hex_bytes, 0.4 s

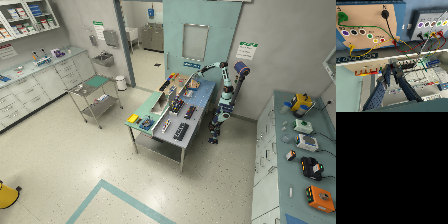R 445 1361 2319, -66 73 17, -25 1 -97, 10. Base. Camera 2427, -1 69 73, 100 2 0

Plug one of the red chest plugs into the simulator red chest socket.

9EB73194B800800800FFF800800800
